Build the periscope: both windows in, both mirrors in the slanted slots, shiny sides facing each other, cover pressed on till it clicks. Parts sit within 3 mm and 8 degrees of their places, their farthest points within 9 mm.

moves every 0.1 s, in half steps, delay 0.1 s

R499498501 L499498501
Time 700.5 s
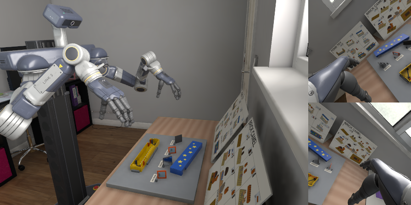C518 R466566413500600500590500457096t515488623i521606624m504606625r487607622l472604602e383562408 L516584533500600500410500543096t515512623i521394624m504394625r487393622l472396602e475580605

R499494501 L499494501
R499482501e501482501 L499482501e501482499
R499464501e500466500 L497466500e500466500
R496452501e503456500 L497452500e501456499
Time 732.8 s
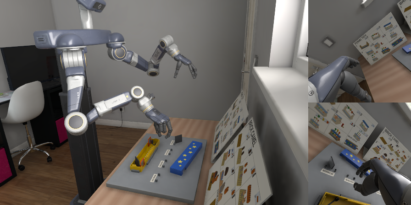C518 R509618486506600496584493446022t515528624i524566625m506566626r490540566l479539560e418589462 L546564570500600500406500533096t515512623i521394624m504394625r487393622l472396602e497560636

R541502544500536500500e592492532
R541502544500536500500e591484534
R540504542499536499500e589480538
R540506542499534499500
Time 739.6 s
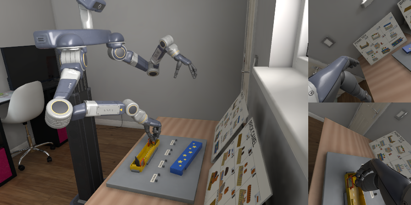C518 R494629499506600503583494556000t515539624i524555625m506551626r490543556l478542551e407568439 L546564570500600500406500533096t515512623i521394624m504394625r487393622l472396602e497560636

hold
hold
R499500499t501511496i499496498m500494496
R499498499t500504499i500499500m500498499
Rt500499500i500501500m500501500
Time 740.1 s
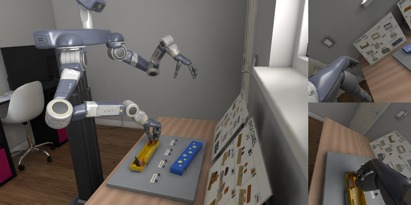C518 R494630499506600503583494556000t515539624i524555625m506552626r490543556l478542551e407568439 L546564570500600500406500533096t515512623i521394624m504394625r487393622l472396602e497560636

R499496501t500498500i500502500m500502500
R499488501t500497500i500503500m500503500
R500478500500502500500t500496500i500504500m500504500
R506468494500506500500t500489500i500511500m499514500r500498504l500498503
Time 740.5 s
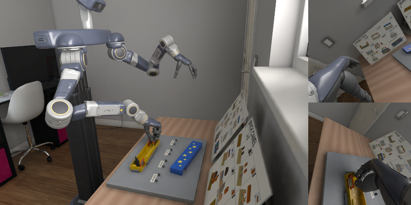C518 R494629499506600503583494556004t515536625i524557625m506554626r490543556l478542551e407568439 L546564570500600500406500533096t515512623i521394624m504394625r487393622l472396602e497560636

R514464486500514500500t500482500i500518500m500518500l501497505
R527470476501524501500t500477499i500524500m500520499r500498507l501498506
R535482467501530501500t500479499i500520500m500522499r500500504
R539488463501534501500t500487500m500515500r500500503l500500504
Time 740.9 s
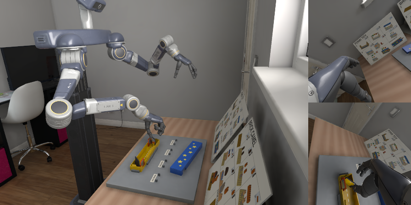C518 R498622496505600502589494546041t515518625i524576626m506573626r490541561l478539555e408568439 L545564570500600500406500533096t515512623i521394624m504394625r487393622l472396602e497560636

R542490463501536501500r500500502l500500502
R544494462499536501500r500499503e524520515
R542496463499536501500r500500502l501500501e530516515
R542498463500538500500r500500501e531516517
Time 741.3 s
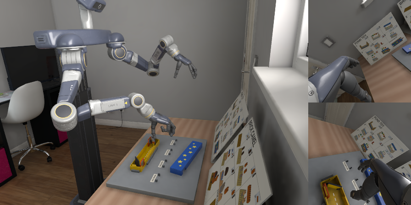C518 R508620488504600502598495521067t515505625i524588625m506588626r490541565l478539559e411573443 L546564570500600500406500533096t515512623i521394624m504394625r487393622l472396602e497560636

R542498460500538500500
R542500460500536503500
R542502463500536503500
R542506463499536501500
